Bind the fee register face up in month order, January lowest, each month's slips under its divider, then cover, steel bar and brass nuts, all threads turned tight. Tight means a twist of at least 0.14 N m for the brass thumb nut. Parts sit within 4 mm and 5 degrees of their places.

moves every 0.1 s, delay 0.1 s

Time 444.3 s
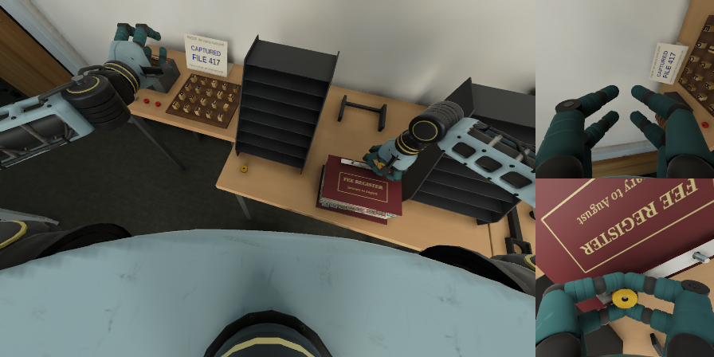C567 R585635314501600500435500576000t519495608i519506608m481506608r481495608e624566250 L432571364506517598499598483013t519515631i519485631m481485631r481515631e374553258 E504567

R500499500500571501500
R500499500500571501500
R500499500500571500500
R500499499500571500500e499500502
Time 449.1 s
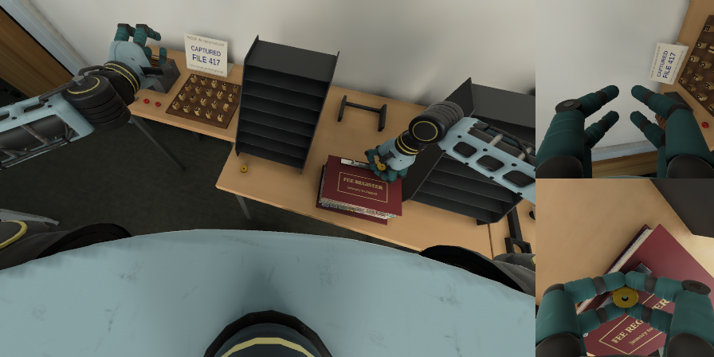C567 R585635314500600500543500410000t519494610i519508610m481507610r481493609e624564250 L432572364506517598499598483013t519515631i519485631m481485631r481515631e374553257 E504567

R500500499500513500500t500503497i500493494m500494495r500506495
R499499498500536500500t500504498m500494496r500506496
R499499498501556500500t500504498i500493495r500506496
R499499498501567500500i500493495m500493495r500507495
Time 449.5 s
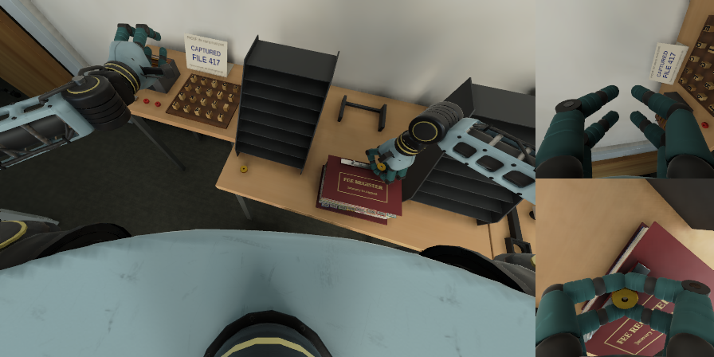C567 R585635314500600500529500404000t519494607i519506608m481506607r481494607e624564250 L432572364506517598499598483013t519515631i519485631m481485631r481515631e374553257 E504567

R499499498500570500500t500504498i500493496m500493496r500507496
R499499498500571500500t500505497m500493495
R499499499500571500500r500507495
R499499499500571500500i500493495r500508495e500500501
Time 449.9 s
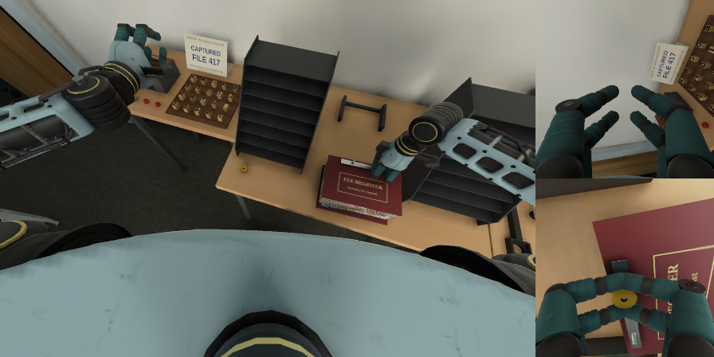C567 R585635314500600500450500413000t519496608i519503607m481504607r481496607e624564249 L432572364506517598499598483013t519515631i519485631m481485631r481515631e374552257 E504567

R499499499500571500500m500492494
R500499498500571500500
R500500498501571500500t500506496
R500500498501572500500r500508494
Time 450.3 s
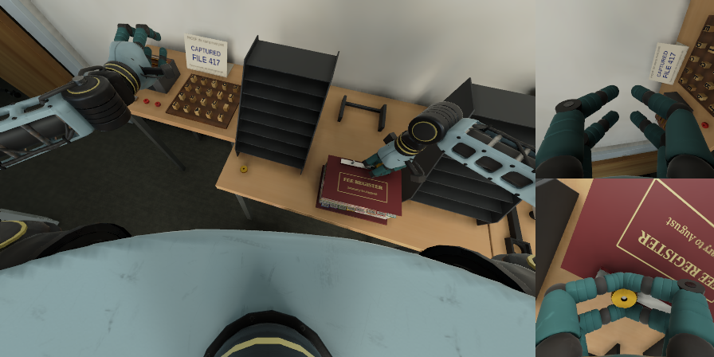C567 R585635314501600500402501481000t519496608i519503607m481504608r481496608e624565250 L432572364506517598499598483013t519515631i519485631m481485631r481515631e374553257 E504567

R499500498501572501500
R499500498500571501500
R499500498500571501500m500492495r500507495
R499500498500571500500i500493495
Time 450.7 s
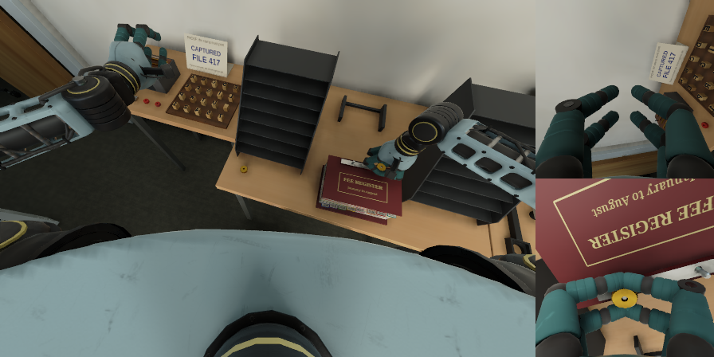C567 R585635314500600500421500562000t519496608i519503608m481504608r481497608e624566249 L432572364506517598499598483013t519515631i519485631m481485631r481515631e374552257 E504567

R499499498501571500500t500505496i500494495m500493495r500506495
R499499498501571500500t500504497i500494496m500494495r500505496
R499500498501571500500m500494496
R499499498501571500500i500495497r500505497
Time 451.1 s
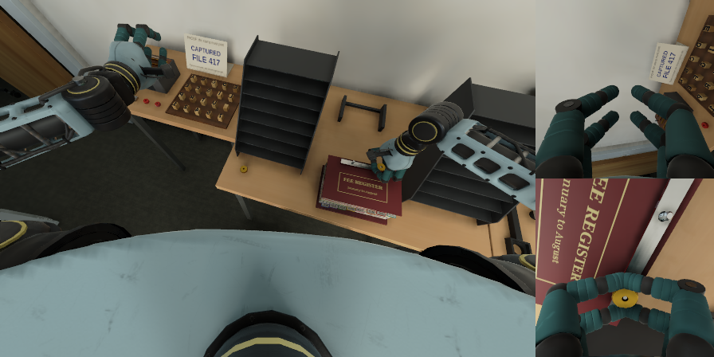C567 R585635314500600500495500600000t519497608i519503607m481504608r481497607e624567249 L432572364506517598499598483013t519515631i519485631m481485631r481515631e374552257 E504567

R499499498501571500500e500500500
R499499499501571500500
R500500499501571500500t500506496i500492494m500490493r500508494
R500500498501571500500t500503498i500496497m500494496r500504497
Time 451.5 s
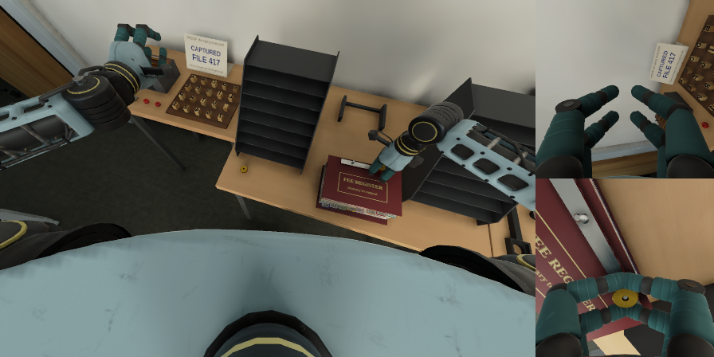C567 R585635314500600500572500570000t519497608i519503608m481504609r481497608e623567249 L432572364506517598499598483013t519515631i519485631m481485631r481515631e374552257 E504567

R500500498501571501500
R499500498500571501500t500502498i500497498m500496497r500503498
R499500498500571501500
R500500498500571500500i500496498m500495497
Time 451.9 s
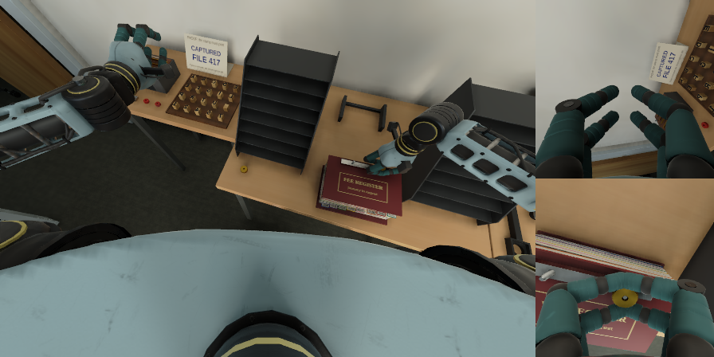C567 R585635314500600500600500492000t519497608i519503608m481504609r481497608e623568248 L432572364506517598499598483013t519515631i519485631m481485631r481515631e374552257 E504567

R500500498500559500500t500501498i500498498m500496497r500502498
R500499498500537499500t500497500i500503500m500502499r500497500e498508498
R499500498501503499500t500491500i500509501m500508500r500491501
R499499498501469499500t500490501i500511502m500510501r500489502
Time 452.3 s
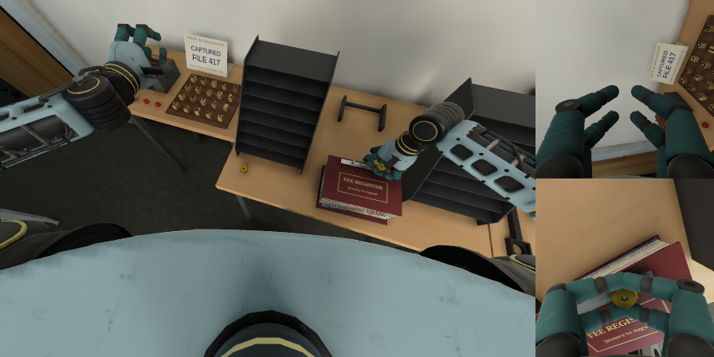C567 R585635314500600500570500428000t519496608i519503608m481504608r481497608e623570248 L432572364506517598499598483013t519515631i519485631m481485631r481515631e374552257 E504567

R499499499500444500500t500491501i500511501m500510501r500489501
R500499499500433500500t500494501i500509501m500506501r500494501
R500500499500430500500t500497500i500504500m500502500r500498500
R500500500500429500500t500501500i500501500
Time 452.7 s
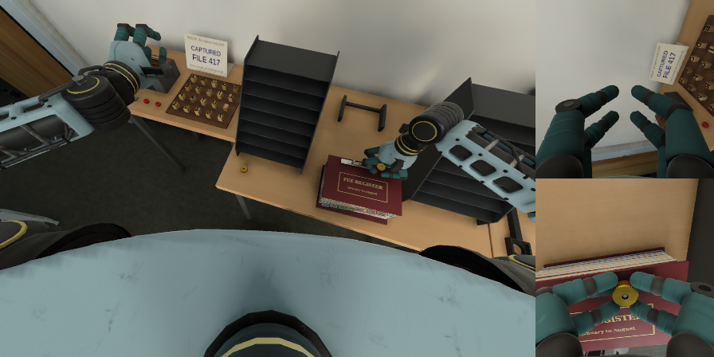C567 R585635314500600500596500471013t519485609i519514609m481514609r481486609e623570248 L432572364506517598499598483013t519515631i519485631m481485631r481515631e374553257 E504567

R500499500500429500500i500498500
R500499499500429500500
R500499499500429500500
R500500499500429500500
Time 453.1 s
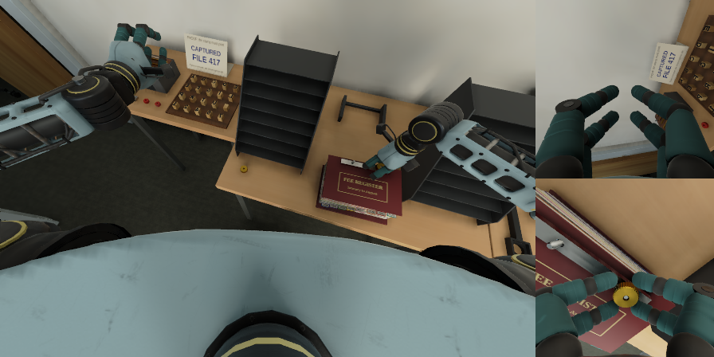C567 R585635314500600500585500553013t519486609i519515609m481514609r481486609e623569248 L432572364506517598499598483013t519515631i519485631m481485631r481515631e374553257 E504567

R500500499500429500500
R500500499500429500500
R500499499500429499500
R500499499500429499500
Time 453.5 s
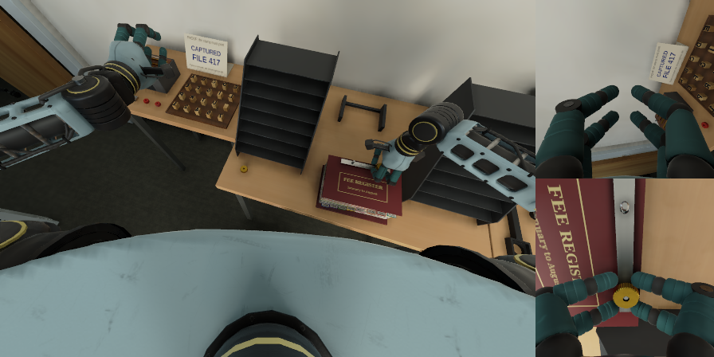C567 R585635314500600500516500599012t519486609i519514609m481514609r481486609e623568248 L432572364506517598499598483013t519515631i519485631m481485631r481515631e374553257 E504567

R500499499500429499500
R500500499499429500500
R500500499499429500500
R500500499499429500500
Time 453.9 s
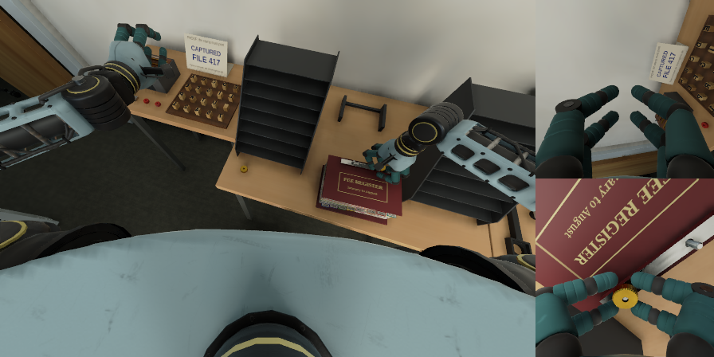C567 R585635314500600500436500577012t519486609i519514609m481514609r481486609e624567249 L432572364506517598499598483013t519515631i519485631m481485631r481515631e374553257 E504567

R500500499500429500500
R500499500500429500500
R500499500500429499500
R500499499500429499500
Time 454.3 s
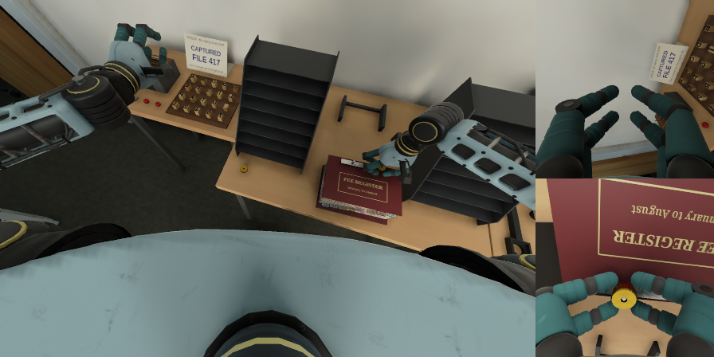C567 R585635314500600500400500502012t519486609i519514609m481514609r481486609e624566249 L432572364506517598499598483013t519515631i519485631m481485631r481515631e374553257 E504567

R500500499500429499500
R500499499500429500500
R500499499500429500500
R500500499500429500500
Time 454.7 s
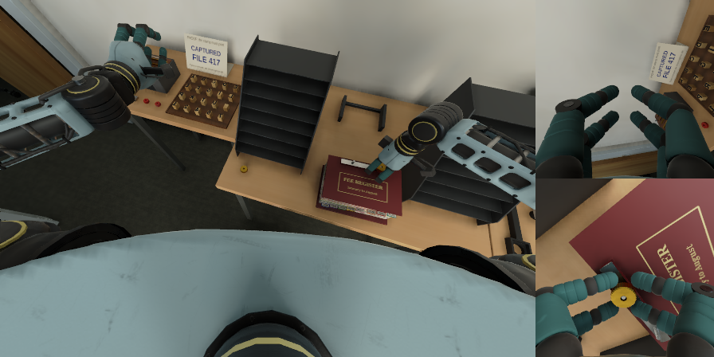C567 R585635314501600500433500426012t519486609i519514609m481514609r481486609e624566249 L432572364506517598499598483013t519515631i519485631m481485631r481515631e374553257 E504567

R500500499500429500500t500505500i500495500m500495500r500505500
R500500499500429500500
R500499499500442500500t500505500i500495500m500495500r500505500
R500499499500465500500t500505500i500495500m500495500r500505500
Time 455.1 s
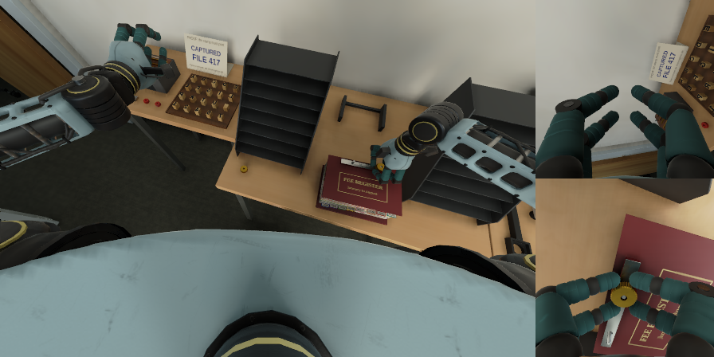C567 R585635314500600500512500401006t519489609i519511609m481511609r481488609e624565250 L432572364506517598499598483013t519515631i519485631m481485631r481515631e374553257 E504567

R499499499500485500500t500505500i500495500m500495500r500505500
Rt500503500i500497500m500497500r500501500
Rt500503498i500495497m500496497r500505497
Rt500506495i500491493m500492493r500509493
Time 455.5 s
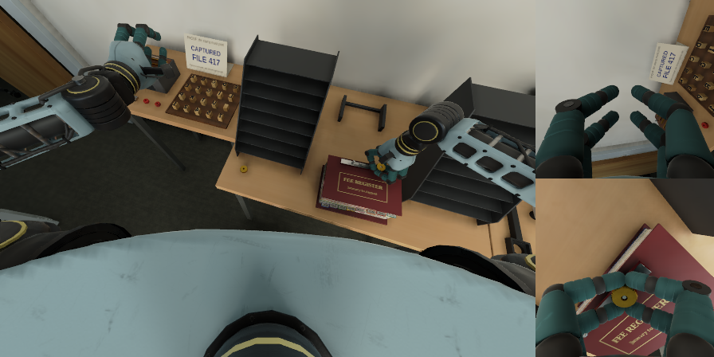C567 R585635314500600500542500409000t519494610i519508610m481507610r481492610e624565250 L432572364506517598499598483013t519515631i519485631m481485631r481515631e374553257 E504567

R499500498500513500500t500509493i500487489m500487490r500513489
R499499498501536500500t500510492i500485487m500486488r500515488e500498501
R499499499501557500500t500509492
R499499499500568500500m500487489
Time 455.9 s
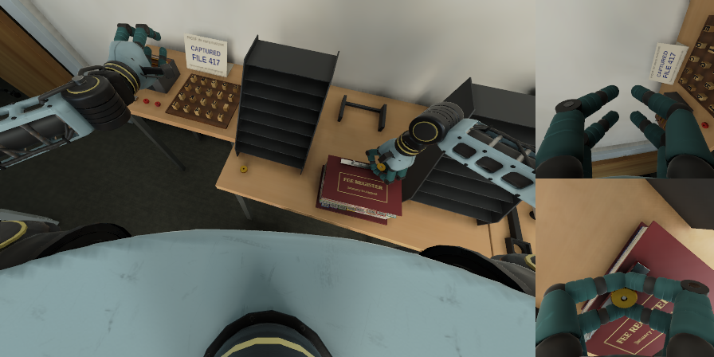C567 R585635314500600500529500404000t519495608i519506609m481505608r481495608e624565249 L432572364506517598499598483013t519515631i519485631m481485631r481515631e374552257 E504567

R499499499500571500500
R500499499500571500500
R500499499500571500500
R500499499500571500500
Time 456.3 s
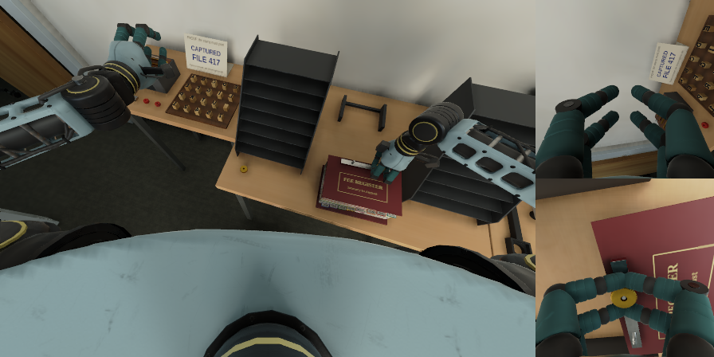C567 R585635314500600500449500414000t519495608i519505608m481505608r481495608e624565249 L432571364506517598499598483013t519515631i519485631m481485631r481515631e374552257 E504567

R500499499500571500500
R500499498500571500500
R500499498500571500500
R500499498501571500500
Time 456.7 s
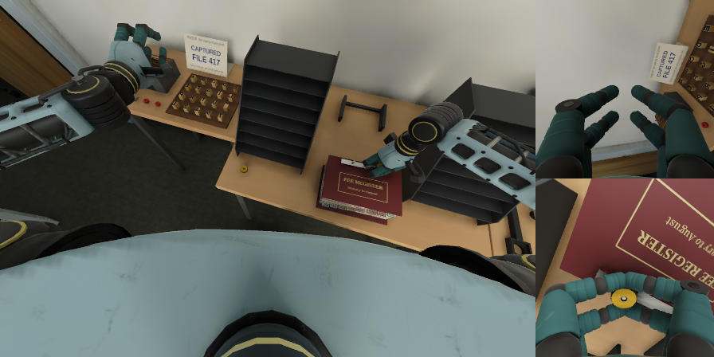C567 R585635314500600500402500482000t519495608i519505608m481505608r481495608e624566249 L432572364506517598499598483013t519515631i519485631m481485631r481515631e374552257 E504567

R500499498501571500500
R500498498501571500500e500500500
R500499498500571501500
R499499498500571501500
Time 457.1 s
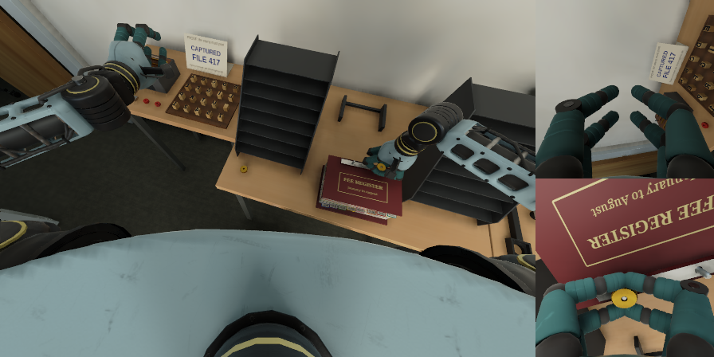C567 R585635314501600500422500562000t519496608i519505608m481505608r481495608e623567249 L432572364506517598499598483013t519515631i519485631m481485631r481515631e374552257 E504567

R499499498501572500500r500513488
R499498498501571500500
R499498498501571500500
R499499498501571500500
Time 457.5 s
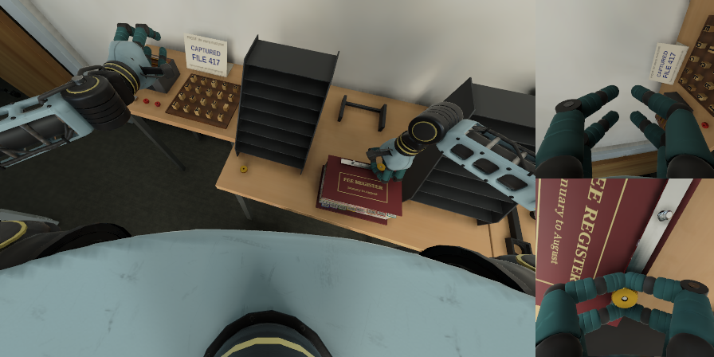C567 R585635314500600500496500600000t519496608i519505608m481505608r481495608e623568248 L432571364506517598499598483013t519515631i519485631m481485631r481515631e374552257 E504567

R499499498501571500500
R500499499500571500500t500509493i500486488r500512490
R500498499500571501500
R500498499501571500500e499501500
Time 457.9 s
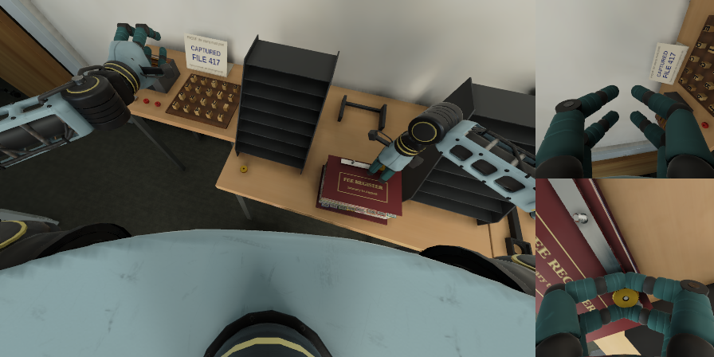C567 R585635314500600500572500569000t519496608i519505608m481503607r481497607e623569248 L432571364506517598499598483013t519515631i519485631m481485631r481515631e374552257 E504567

R500499499501571500500r500512489
R500499498501571500500t500507495i500487490m500489491r500511490
R500498498501572500500i500488490
R500498498500572500500
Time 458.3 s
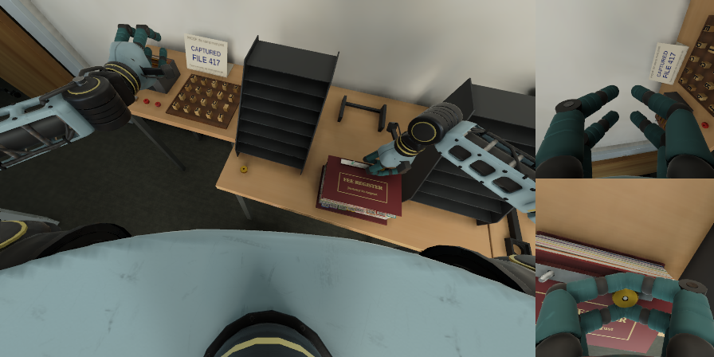C567 R585636314500600500600500491000t519497607i519504608m481503607r481497608e623570248 L432572364506517598499598483013t519515631i519485631m481485631r481515631e374553257 E504567

R499499498500559500500t500506496i500490491m500491493r500509492
R500499498500536500500t500499498i500498495m500499497r500502496
R499499498500505500500t500490501i500509500m500510501r500491500
R499499498500474500500t500481501i500521501m500521502r500479501
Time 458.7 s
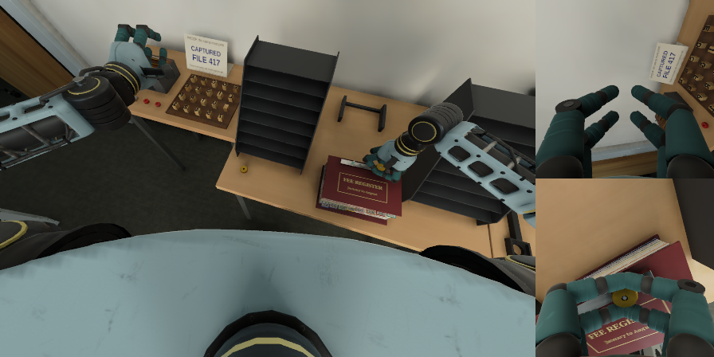C567 R585636314500600500569500428000t519497607i519503608m481503607r481496608e622572247 L432572364506517598499598483013t519515631i519485631m481485631r481515631e374553257 E504567

R499498498501450500500t500479502i500524502m500524503r500476502
R500499499501437500500t500481500i500520500m500516501r500483501
R500499499500431499500t500493500i500508500m500507500r500493500
R500500499500429499500t500500501i500501500m500501500r500499500
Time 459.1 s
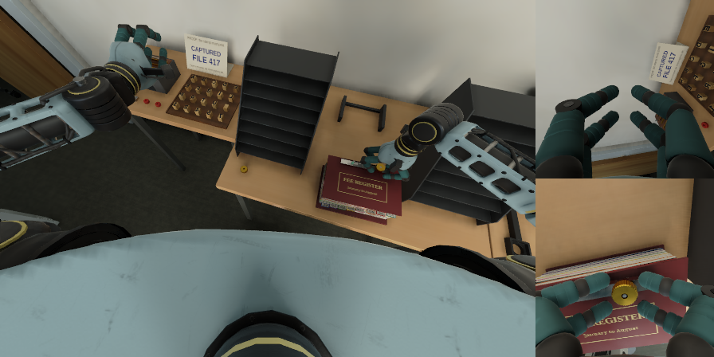C567 R585635314500600500594500465033t519475609i519524609m481524609r481476609e623571247 L432572364506517598499599483013t519515631i519485631m481485631r481515631e374553258 E504567

R501499498500429500500
R503500496500429500500
R506499496500429500500
R509500497500429500500i500499500
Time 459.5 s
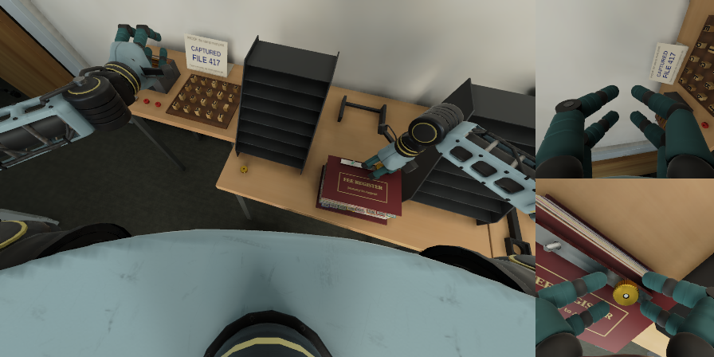C567 R585635313500600500588500547034t519475610i519525609m481525609r481475609e623569247 L432572364506517598499598483013t519515631i519485631m481485631r481515631e374553257 E504567

R511500499500434500500
R511500501499443500500
R508499502500458499500t500504499i500495500m500495500r500505500
hold
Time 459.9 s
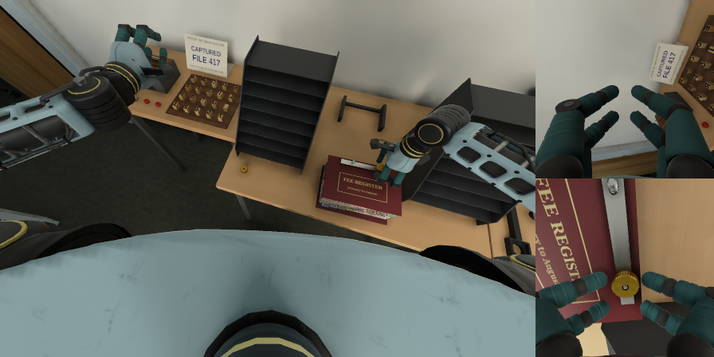C567 R589635313500600500527500596033t519475610i519524609m481525609r481475609e624566246 L432572364506517598499598483013t519515631i519485631m481485631r481515631e374553257 E504567

R502500500500491500500t500505499i500495500m500495500r500505500
Rt500505500i500500499m500495500r500505500
Rt500505500i500501500m500495500r500505500
Rt500499500m500495500r500505500
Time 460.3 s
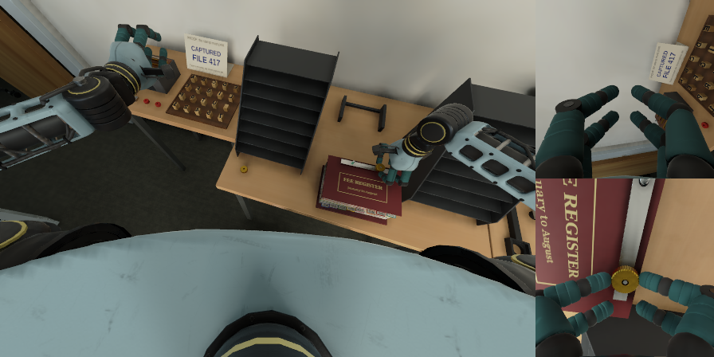C567 R590635313500600500507500600024t519480609i519521609m481520609r481480609e624566246 L432572364506517598499598483013t519515631i519485631m481485631r481515631e374553257 E504567

R500499499m500495500r500505500
Rm500495500r500505500
R500499499500503500500m500495500r500505500
R499500498500509500500m500495500r500505500
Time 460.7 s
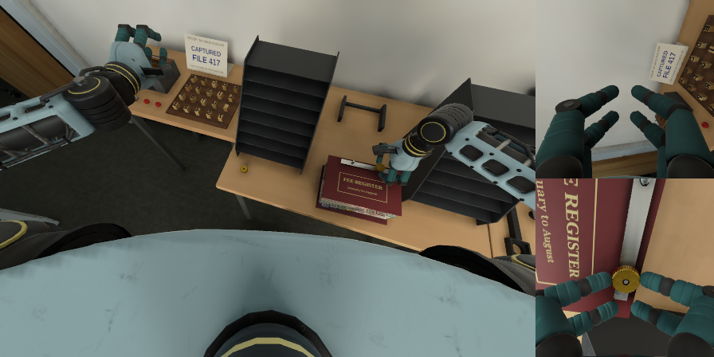C567 R590635313500600500507500600027t519480609i519522609m481514609r481486609e624566246 L432572364506517598499598483013t519515631i519485631m481485631r481515631e374553257 E504567

R499500497500516500500m500495500r500505500
R499500496500521500500m500495500r500505500
R499499495500522500500m500495500r500505500
R499499496500520500500t500502499i500497498m500498498r500502498
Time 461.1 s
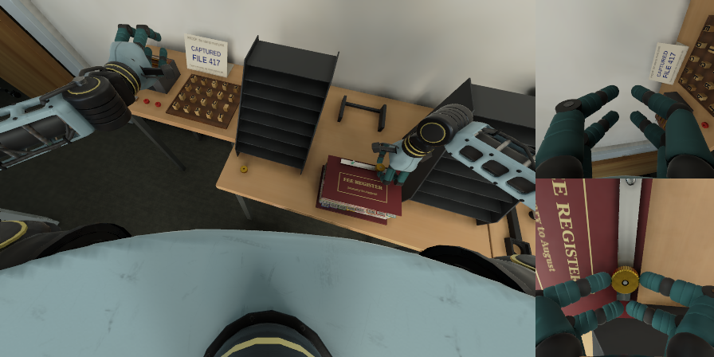C567 R590635313500600500523500597027t519479609i519522609m481508609r481492609e624566246 L432572364506517598499598483013t519515631i519485631m481485631r481515631e374553257 E504567

R499499496501518500500t500507496i500490494m500493494r500507494
R499499497501516500500t500505500i500495500m500497500r500503500
R499500497500516500500t500500501i500500501m500499501r500501501
R499499497500516500500t500502499i500495498m500495497r500505497
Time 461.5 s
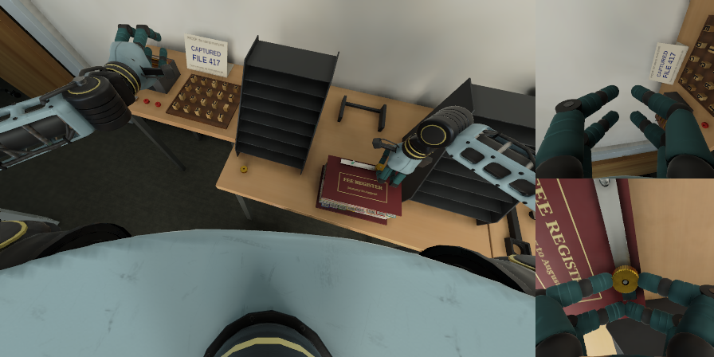C567 R589635312500600500544499590021t519482608i519519608m481506608r481494608e625565245 L432572364506517598499598483013t519515631i519485631m481485631r481515631e374553257 E504567

R499500497500516500500t500507495i500488492m500489490r500511491
R498500497500516500500t500510492i500484488m500486486r500514486
R498500497500516500500t500509494m500487488r500513488
R498499497500516500500t500509494i500485490m500486488r500513488
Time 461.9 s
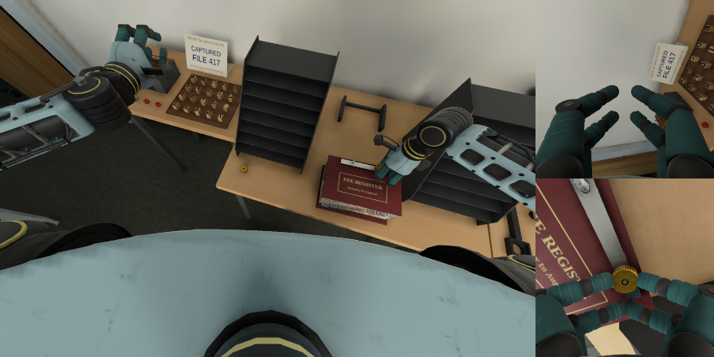C567 R589635311500600500561500579019t519483608i519518608m481505608r481495608e625565245 L432572364506517598499598483013t519515631i519485631m481485631r481515631e374553257 E504567

R498499497500515500500m500486489r500513489
R498499497500515500500
R498499497500516500500
R498499497501516500500
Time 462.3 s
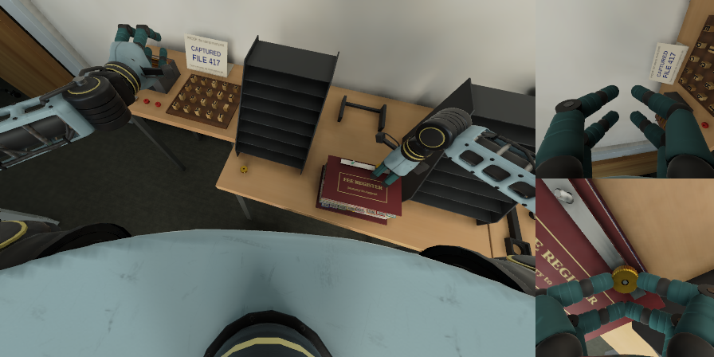C567 R588636310500600500575500567019t519483607i519518608m481505608r481495608e625565245 L432572364506517598499598483013t519515631i519485631m481485631r481515631e374553257 E504567

R498499497501516500500
R498499497500516500500
R497499497500516500500
R497499498500516500500
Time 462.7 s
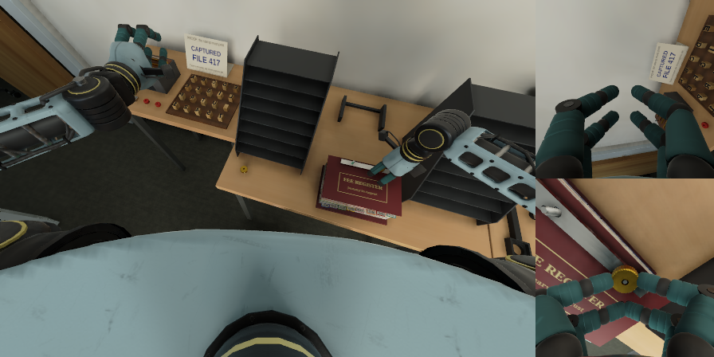C567 R588636310501600500586499551019t519483607i519518608m481505608r481495608e625565244 L432572364506517598499598483013t519515631i519485631m481485631r481515631e374553257 E504567

R497499498501515501500
R497499498501515501500
R497499498500516500500
R497499498500516500500
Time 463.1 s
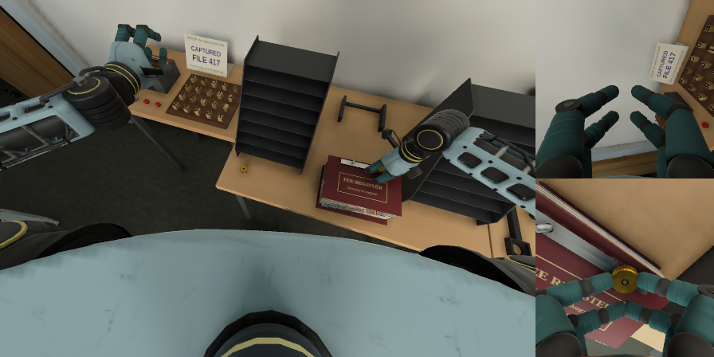C567 R587636309500600500594500534019t519483607i519518608m481505608r481495608e625566244 L432572364506517598499598483013t519515631i519485631m481485631r481515631e374553257 E504567

R497499498500516500500
R497499498500516500500
R497499498500516500500
R497499498501515500500
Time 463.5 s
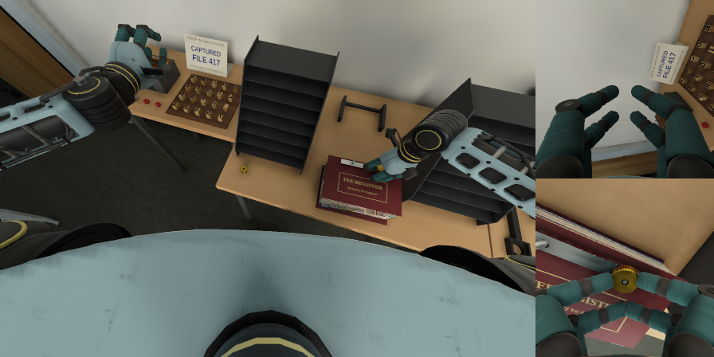C567 R586636309500600500599500515019t519483607i519518608m481505608r481495608e624567245 L432572364506517598499598483013t519515631i519485631m481485631r481515631e374553257 E504567

R497499499501515500500
R497499499501516500500
R497499499500516500500
R497499499500516500500
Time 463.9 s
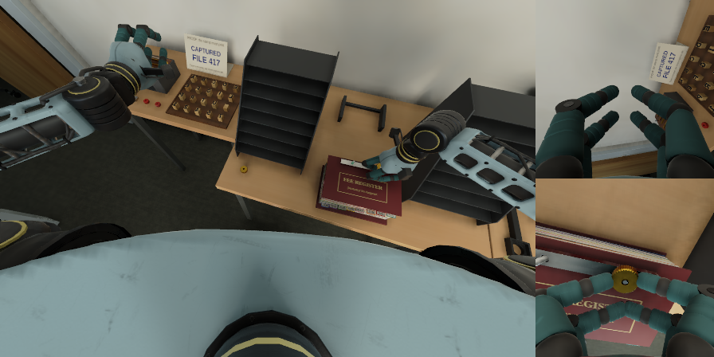C567 R585636309500600500600500496019t519483607i519518608m481505608r481495608e624567245 L432572364506517598499598483013t519515631i519485631m481485631r481515631e374553257 E504567

R497499499500515500500
R497499499501516500500
R497499499501516500500
R497499499500516500500
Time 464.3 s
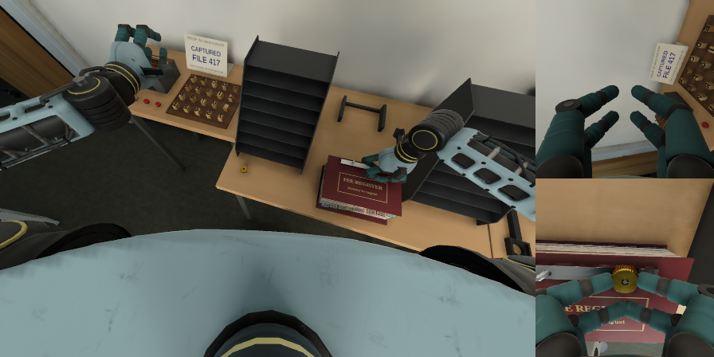C567 R584636309500600500597500477019t519483607i519518608m481505608r481495608e624569245 L432572364506517598499598483013t519515631i519485631m481485631r481515631e374553257 E504567

R497499499500516500500
R498499500500516500500
R498499499501513500500
hold
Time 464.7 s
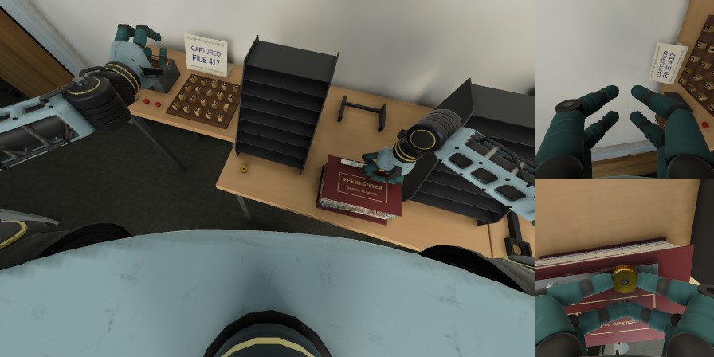C567 R583636309500600500591499459019t519483607i519518608m481505608r481495608e623570245 L432572364506517598499598483013t519515631i519485631m481485631r481515631e374553257 E504567

hold
R500499499500501500500
hold
hold
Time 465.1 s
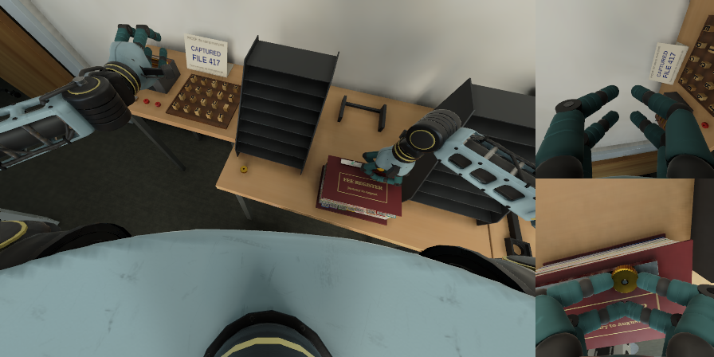C567 R583636310500600500588500453019t519483607i519518608m481505608r481495608e623570245 L432572364506517598499598483013t519515631i519485631m481485631r481515631e374553257 E504567

hold
R499499499501504500500
R499499499501507500500
R499499499500509500500
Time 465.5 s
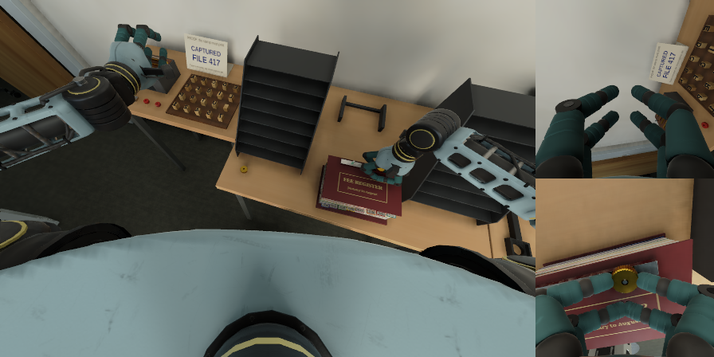C567 R583636310500600500588500452019t519483607i519518608m481505608r481495608e623570245 L432572364506517598499598483013t519515631i519485631m481485631r481515631e374553257 E504567

R499499499500508500500
R499499499500506500500
hold
hold
